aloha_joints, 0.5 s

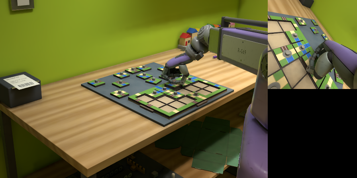R joints 62 81 82 35 -67 -73, 422 -474 28, -1 0 -100, 100 2 -1, 0, tips 18 35 104, 19 58 104, 7 34 78, -8 30 71, -17 31 63. Torso joints 664. Camera 172 699 517, 30 -87 -40, -94 -35 4
[1.078, 1.422, 0.082, 0.608, -1.171, -1.269, 0.00, 0.018, 0.035, 0.104, 0.019, 0.058, 0.104, 0.007, 0.034, 0.078, -0.008, 0.030, 0.071, -0.017, 0.031, 0.063, 0.664]

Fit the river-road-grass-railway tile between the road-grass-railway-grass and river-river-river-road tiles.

[1.079, 1.399, 0.084, 0.618, -1.155, -1.283, 0.00, 0.017, 0.036, 0.104, 0.020, 0.056, 0.103, 0.007, 0.034, 0.078, -0.008, 0.030, 0.069, -0.017, 0.031, 0.064, 0.664]
